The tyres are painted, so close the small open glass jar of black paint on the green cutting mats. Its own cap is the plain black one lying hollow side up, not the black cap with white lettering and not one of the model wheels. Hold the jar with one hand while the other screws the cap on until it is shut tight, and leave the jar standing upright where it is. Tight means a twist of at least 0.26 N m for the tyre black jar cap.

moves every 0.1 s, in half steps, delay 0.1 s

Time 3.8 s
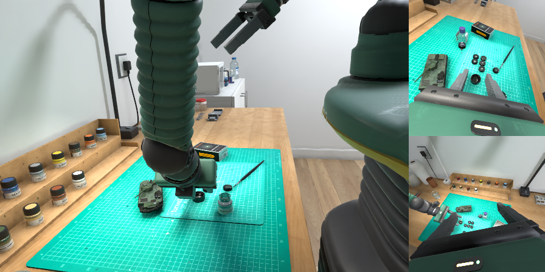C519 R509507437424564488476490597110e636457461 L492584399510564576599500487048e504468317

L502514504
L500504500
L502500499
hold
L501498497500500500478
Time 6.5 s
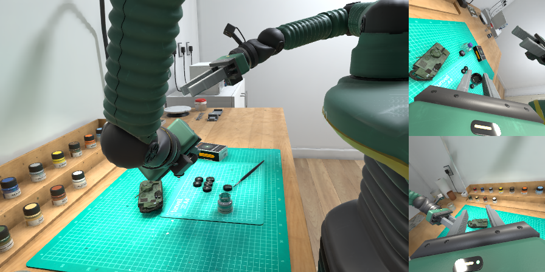C519 R487532424417537458459511591050e613494485 L488561397520543588573433516030e506463315

R502530452488492508500 L482470482507482465500
R504528451490492507500 L481472480507482465500
R505528453489494510500 L481476480506484468500
R504526451489494510500 L482478482506484468500
R504524451488494508500 L483480484506484468500
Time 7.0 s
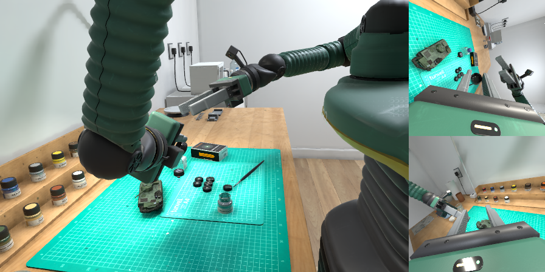C519 R487541411417526450452516586050e611517484 L482554392518533593545414522030e506464311

R504522446488492508500 L484484486506484468500
R502522447488492508500 L485486488505484466500
R497518450488492508500 L487486488505482466500
R495512455488494508500 L487488488506482468500
R493506463489494510500 L491492491506484468500e497508495
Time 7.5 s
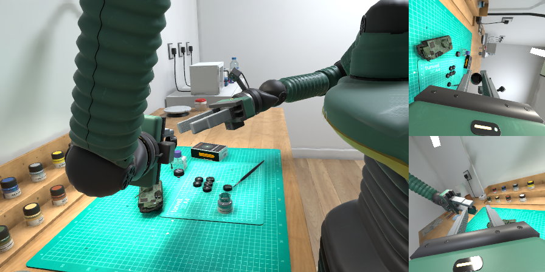C519 R487547398419513442445521581050e608533478 L478550389512524596513403522030e505466307

R490500471489494510500 L492492493506484468500e497508499
R491498482492494506500 L496494496504486473500
R495498489494496505500 L498494496503490480500
R499496494
R501496497
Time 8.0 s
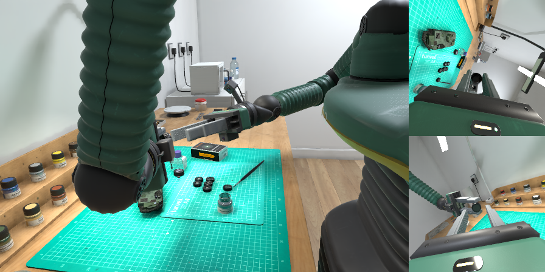C519 R484548392422502438440524576050e603538477 L476549388504517598485403518030e505467306

L502498499500500500500
hold
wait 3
R503494496
hold
hold
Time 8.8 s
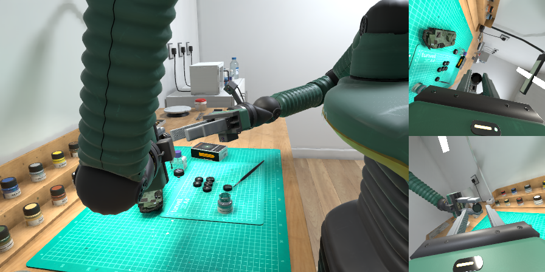C519 R484548391422502438440524576050e603538476 L476549388504517598484403518030e505467306

hold
R494498492
R484498486
R478498480
R478500478
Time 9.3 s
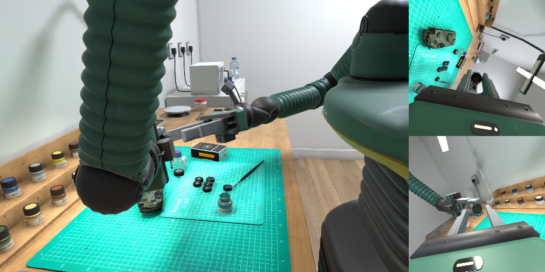C519 R482548390422502438440524576050e601540476 L476549388504517598484403518030e505467306

R483500484
R490496489500500500500
hold
R501498497
hold
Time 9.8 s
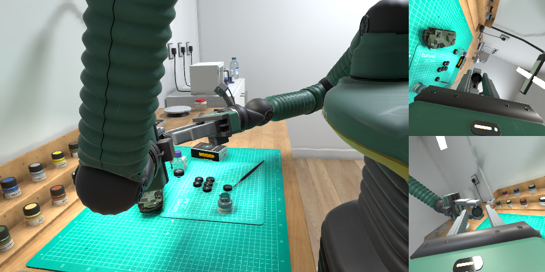C519 R478548387422502437440524576050e596544473 L476549388504517598484403518030e505467306

R502498499500500500473
hold
hold
hold
hold
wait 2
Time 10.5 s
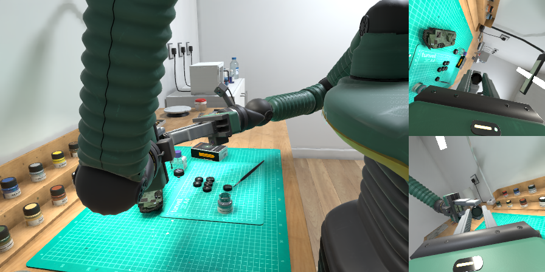C519 R478548387422502438440524576030e596544473 L476549388504517598484403518030e505467306

R502496499500498500504
hold
hold
R504496498500500500500
hold
R501498497
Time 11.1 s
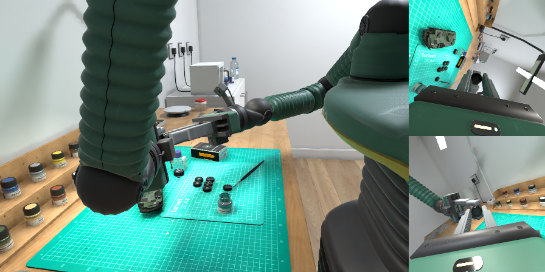C519 R478548387422502437440524576030e596544473 L476549388504517598484403518030e505467306

R501498497
hold
hold
L502496499500500500524
hold
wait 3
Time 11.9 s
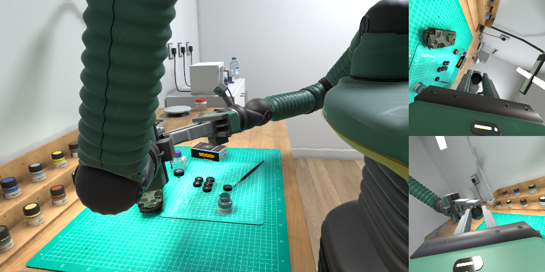C519 R478548387422502437439524576030e596544473 L476549387504517598484403518030e505467306

hold
hold
hold
R504496500 L498498496
R509496504 L493498490
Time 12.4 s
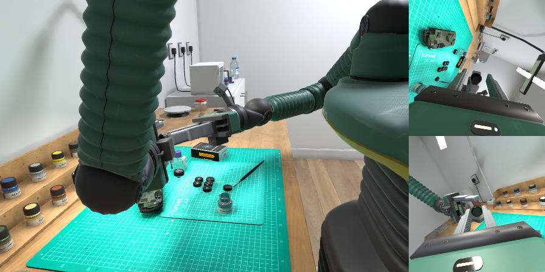C519 R478548387422502437439524576030e596544473 L476549388504517598484403518054e505467306

R516500505503500496500 L493502481501502506500
R522502504509500491500 L497506472501504515500
R526504503514500484500 L506510468501506524500
R527508500518500478500 L517514471503510532500
R529510499520500474500e496478513 L526516476503510537500
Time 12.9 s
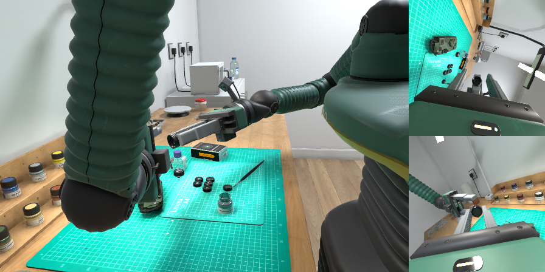C519 R483550388423513438442524578030e599541475 L475551382505517598497402517054e504469303

R529512499522498473500e485474514 L530518480503512537500
R528512497524498472500e475470517 L534518483501512538500
R528512497524500472500e463466516 L536518486501512538500
R528512497522500473500e455462518 L535518489504510538500
R529514496522500473500e448458517 L536520491504512538500
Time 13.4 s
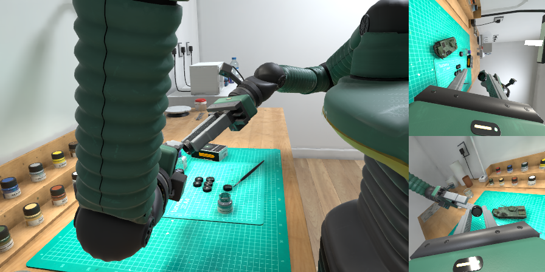C519 R490553388430544443447522582030e596534479 L483556377509518598532406514054e504471299

R529514496522500473500e441456512 L536520491501512538500
R528514497522500473500 L534520492501512538500
R527514495522500473500 L535520494501512538500
R529516494522500473500 L533520494503512537500
R529518494522500473500e423450490 L533522494503510537500
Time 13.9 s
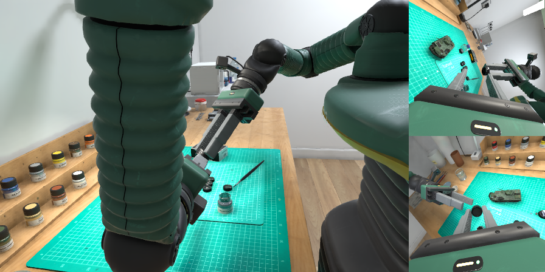C519 R497558387444569455452517586030e581522482 L492562375513520597564423507054e503474296

R526518494521500471500e422456483 L534524496502510539500
R524518494522500473500e420454475 L531524500502512539500
R522520495522500473500e422456470 L530526501501512538500
R521522496522500473500e426466466 L529528499503512537500
R517522494522500473500 L527528500501512538500
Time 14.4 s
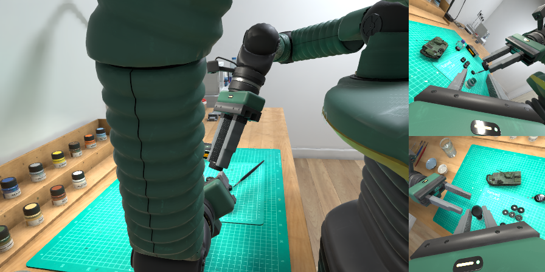C519 R503564386464589471456511589030e561510478 L500570375515522596587450498054e502479294

R515522495524500472500 L524530503501512538500
R512522496522500473500 L519532506502510539500
R507520496522500473500 L514530506502510539500
R506516499522500473500e442484447 L510524506501512538500
R504510500520500477500e455492451 L507518505501510533500
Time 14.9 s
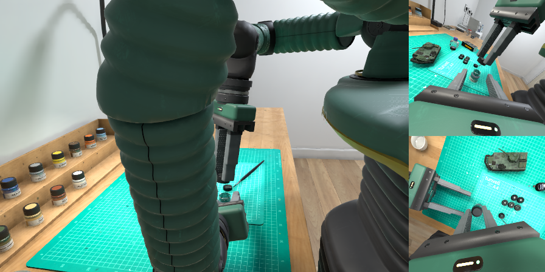C519 R506570385488599490458504591030e543502466 L505578376517526595598484487054e502485292

R504504500515500481500e465494462 L504510503502508526500
R504500500510500488500 L503504501502504517500
L503502501499502507500
hold
hold
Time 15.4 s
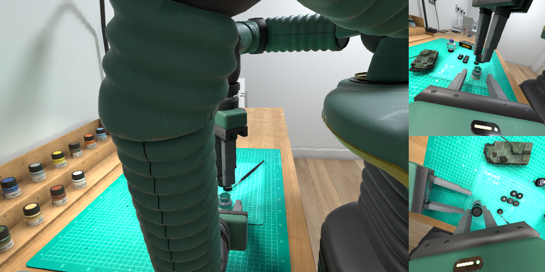C519 R507571385500600500458500591030e535500458 L505581377517528595598500482054e502487291

L503498501
R501498502
hold
L503498501
L504498503
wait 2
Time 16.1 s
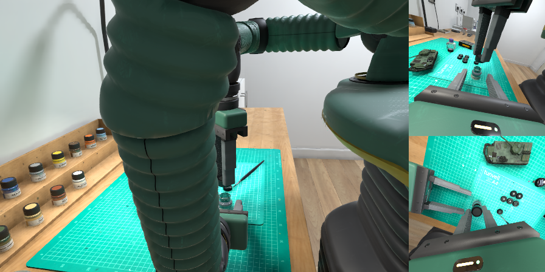C519 R507572385500600500458500591030e535500458 L505581377517528594598500482054e502487291

hold
R503498501500462500500 L504504507
R503498501500424500500e497498499 L504512516
R502498499500410500500e497502499 L506518524
R502498499500416500500 L506518529
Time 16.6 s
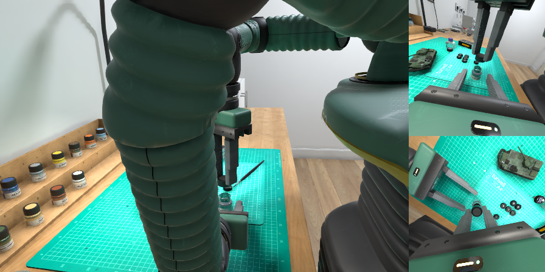C519 R507572385500600500429500571030e535500458 L506583379517528594598500482054e501489292

R503498501500448500500e498502501 L506514530
R503496501500480500500 L507510528
L505504520
L504500512500500500500
L503498505
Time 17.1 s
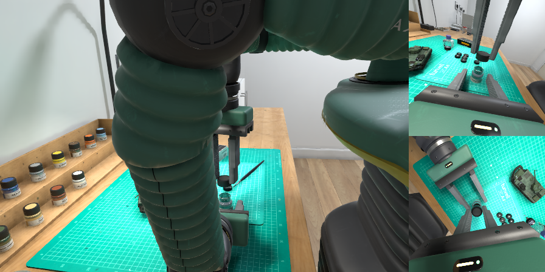C519 R507572385500600500410500545030e535500458 L507587386517528595598500482054e500494295

hold
L503498501500500500460
L502496499500500500460
L502496499500500500460
L502498499500500500463
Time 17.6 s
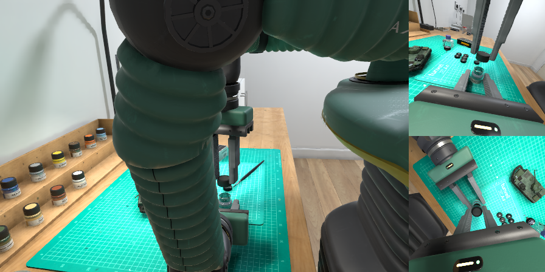C519 R507572385500600500411500545030e535500458 L507587386517528595598500482033e500494296

L503498501
hold
hold
hold
hold
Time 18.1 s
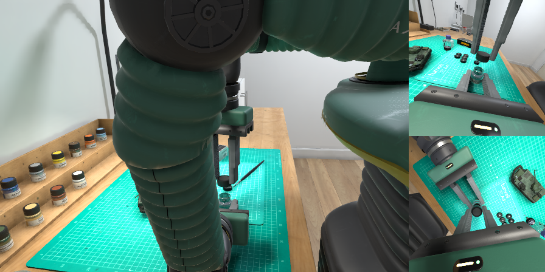C519 R507572385500600500411500545030e535500458 L507587386517527595598500482032e500494295

hold
hold
R501498502
hold
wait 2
R504510498
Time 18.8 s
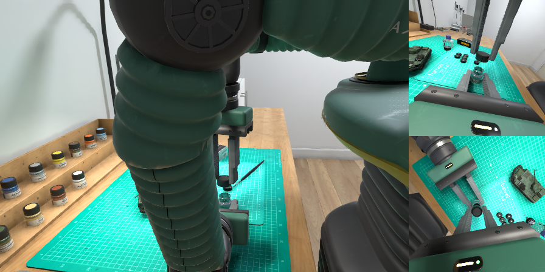C519 R507572386500600500411500545030e535500458 L507587386517527595598500482032e500494295

R504522498
R502526499
R502524499
R502520499e502516504
R502516499e502516504
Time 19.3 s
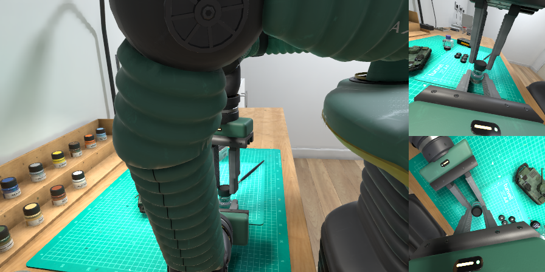C519 R507578385500600500411500545030e535502458 L507587386517527595598500482032e500494295

R503512501e500510500
R502508499e501506502
R502506499e501504502
R502504499e500504500
Re500504500
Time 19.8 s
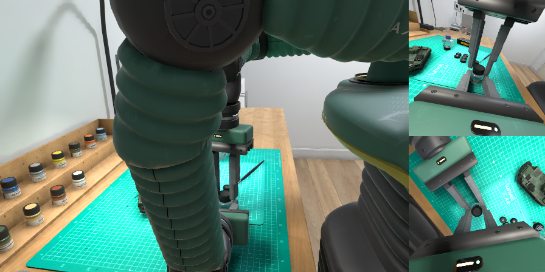C519 R507581385500600500411500545030e535504458 L507587386518528595598500482032e500494295

hold
hold
hold
Re499488498
Re495450494 Le499500503
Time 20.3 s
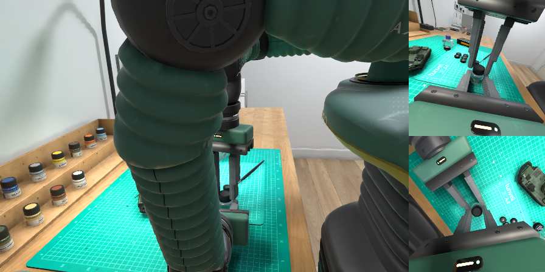C519 R507581385500600500411500545030e535504457 L507587386517528595598500482032e500494295

Re492422488
Re493410477
Re494410471
Re497420468
Re498422461
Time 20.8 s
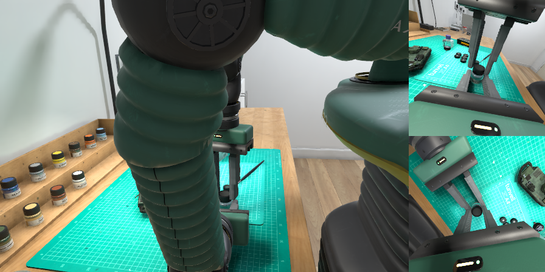C519 R507581385500600500411500545030e534485453 L507587386517528595598500482032e499494296

Re499426453
Re501428448
R503504501500504500500e502436447
R503504501500542500500e502454456
R503504501500584500500
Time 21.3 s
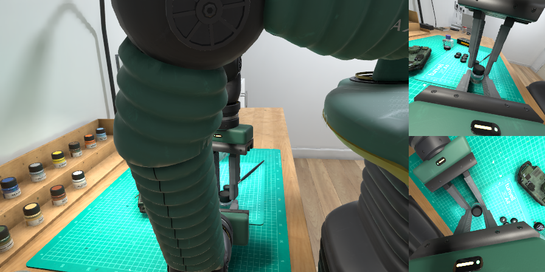C519 R507581385500600500413500549030e534466442 L507587386517528594598500482032e499494296

R501504502500606500500
R501504502500610500500
R501504502500612500500
R501502502500614500500e501486475
R501502502500612500500
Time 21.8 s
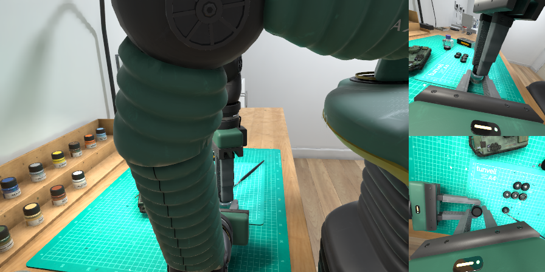C519 R507581385499600500490500599030e535458434 L507587386517528594598499482032e499494296

R501502502500612500500
R503502501500612500500
R504502503500612500500
R504502503500612500500
R504502503499614498500
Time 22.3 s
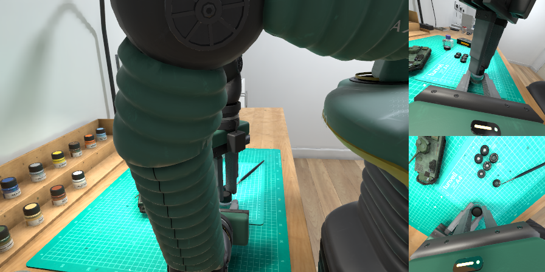C519 R507581385499600500579501561030e537453426 L507587386517528594598500482032e500494296

R504502503499614498500
R504502503500612500500
R504502503500612500500
R504502503500612500500
R504502503502612499500
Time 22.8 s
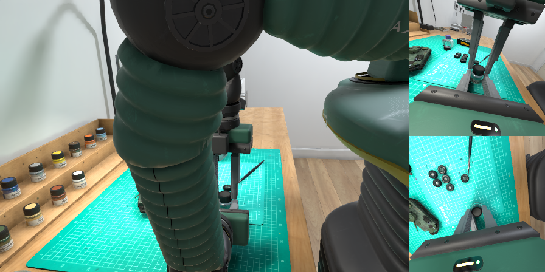C519 R507581385499600499593500464030e539448416 L507587386517528595598500482032e499494296

R503502501502612499500
R504500500500612500500
R504500500500612500500
R504500500499612498500
R504500500499612498500
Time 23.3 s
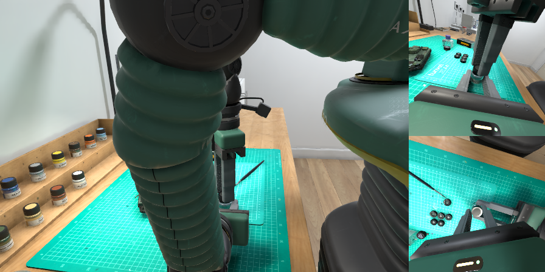C519 R507581385500600500518500402030e541445406 L507587386518527595598500482032e500494296

R504500500500612500500
R504500500500612500500
R503500501500612500500
R503500501500612500500
R502500499498612501500e503502479
